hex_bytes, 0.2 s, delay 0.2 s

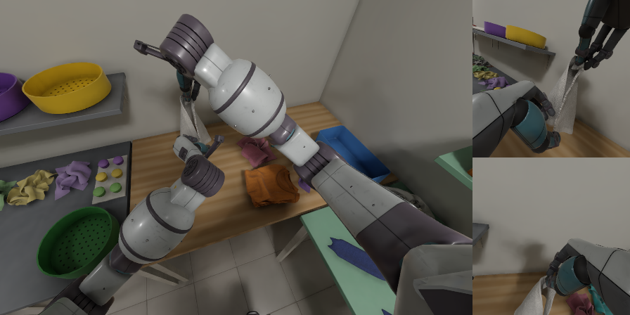R -159 349 542, -28 96 10, 17 -5 98, 0, tips 22 56 152, 30 75 153, 6 70 154. L -136 506 468, 21 66 72, 92 12 -37, 37, tips 21 -29 153, 30 -86 154, 6 -87 155. Base. Head -7 51. Camera 695, 0 78 63, 100 0 0

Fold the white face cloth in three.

800800800800800800FFF8008008008008008008008008007FC7E98AA800800800B10800800800800800800800800800800800800800800
